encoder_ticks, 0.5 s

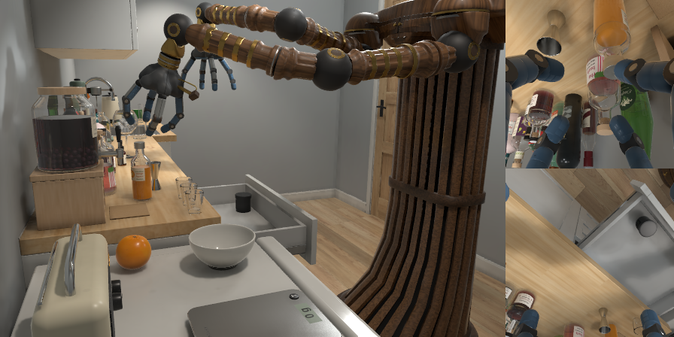R joints -28 102 80 92 78 100 24, 693 -425 1230, 0 0 -100, 0 100 0, 195, tips 0 -110 179, 109 0 179, 0 109 179, -109 0 179. L joints 8 80 -54 48 63 -83 -56, 979 5 1133, 30 -31 -90, 2 95 -32, 76, tips 0 47 179, 48 0 179, 0 -48 179, -47 0 179. Torso joints 364. Camera 1097 1228 1261, -33 -92 -22, -94 34 0
1727,3205,2954,3100,2935,3180,2319,195,0,-110,179,109,0,179,0,109,179,-109,0,179,2137,2958,1433,2590,2766,1104,1406,76,0,47,179,48,0,179,0,-48,179,-47,0,179,364

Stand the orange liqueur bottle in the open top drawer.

1727,3205,2954,3100,2935,3181,2318,195,0,-110,179,109,0,179,0,109,179,-109,0,179,2132,2964,1440,2545,2744,1152,1404,76,0,47,179,48,0,179,0,-48,179,-48,0,179,364
